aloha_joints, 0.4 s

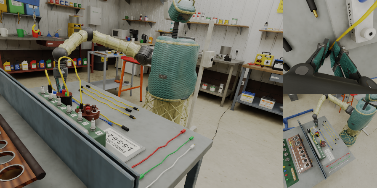R joints 143 73 27 106 -80 -75 -15, 644 -560 31, 1 0 -100, 63 -78 1, 16. Torso joints 531. Base. Camera 1486 367 467, -87 -36 -34, -41 91 11
[2.489, 1.267, 0.474, 1.842, -1.393, -1.306, -0.269, 0.14, 0.531, 0.000, 0.000, 0.000]

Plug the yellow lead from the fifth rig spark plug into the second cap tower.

[2.476, 1.261, 0.472, 1.834, -1.382, -1.305, -0.276, 0.00, 0.530, 0.000, 0.000, 0.000]
